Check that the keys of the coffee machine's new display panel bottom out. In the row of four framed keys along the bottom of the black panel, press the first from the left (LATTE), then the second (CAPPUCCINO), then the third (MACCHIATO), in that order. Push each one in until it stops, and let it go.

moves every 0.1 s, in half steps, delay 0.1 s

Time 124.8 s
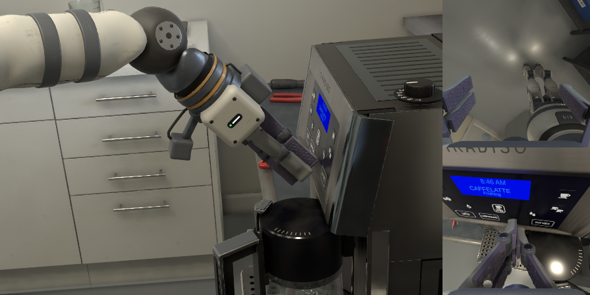C523 R512578423564575518518508402000e422534373 L381578471500600500573500431120e318542462

R429468525500500500540
R419456540500500500540e457494503
R426454550500500502540e476496497
R443460544500500500540e492496495
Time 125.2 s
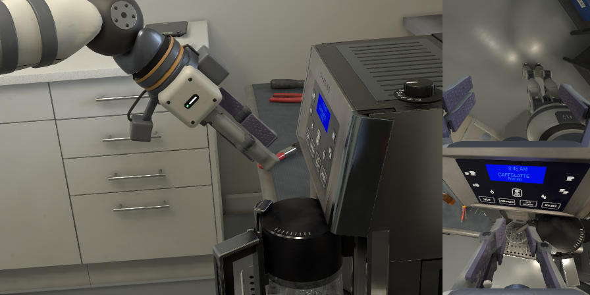C523 R500572428565574518518508402046e413532373 L381577471500600500573500431120e318542462

R458470532500502500540e500498498
R476484518500500500540e504498496
R491492509500500500537
hold
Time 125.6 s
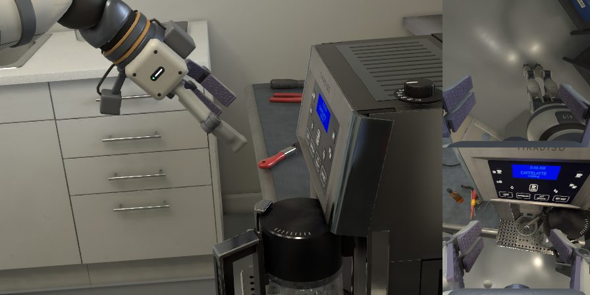C523 R492567433565574517518508402110e412531372 L381577471500600500573500431120e318542462

hold
hold
hold
hold
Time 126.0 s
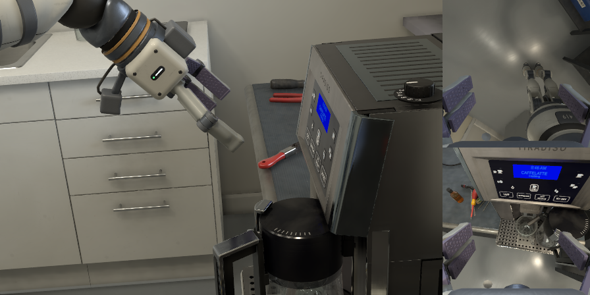C523 R493567434565574517518508402120e412531372 L381577471500600500573500431120e318542462

hold
hold
hold
hold
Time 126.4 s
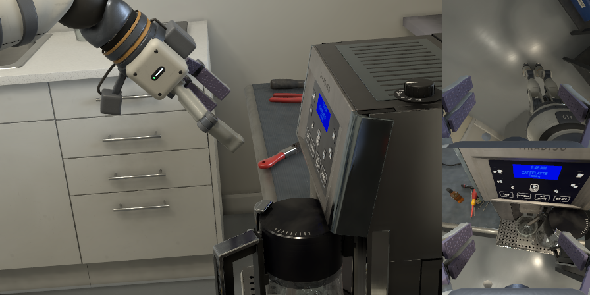C523 R493567434565574518518508402120e412531372 L381577471500600500573500431120e318542462

hold
hold
hold
hold
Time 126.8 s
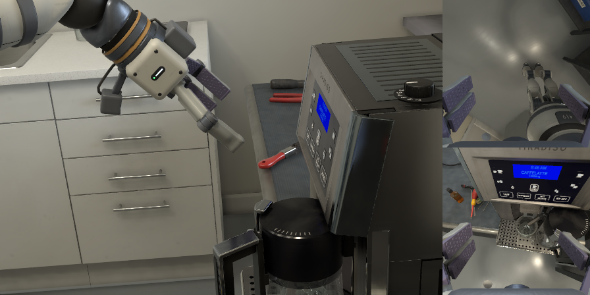C523 R493567434565574518518508402120e412531372 L382577471500600500573500431120e318542462

hold
hold
hold
hold
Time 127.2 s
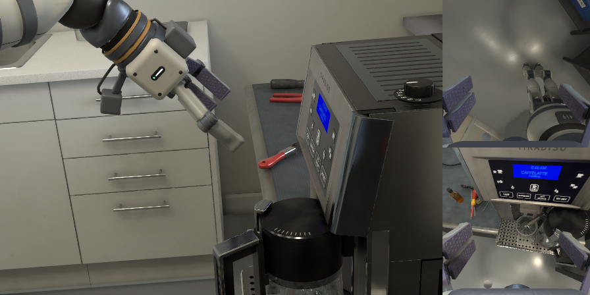C523 R493567434565574518518508402120e412531372 L382577471500600500573500431120e318542462

done
